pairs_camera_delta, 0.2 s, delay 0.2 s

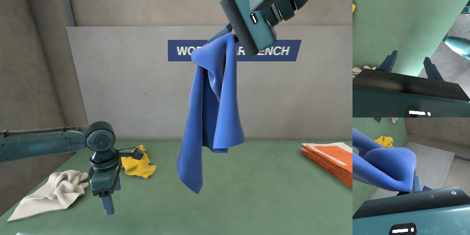R 70 -152 317, -65 23 73, -60 -75 -29, 5. L -189 241 415, -1 94 35, 16 34 -93, 70. Base. Head 0 20. Camera 1325, 0 -94 -34

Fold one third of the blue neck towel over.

R: position x=+1 y=+0 z=+0 rotation rx=+0.1 ry=-0.1 rz=-0.1 grip=-5 | L: position x=+0 y=+0 z=+0 | base forward=+0 left=-69 turn_left=-0.1 | head pan=+0.0 tilt=+0.1
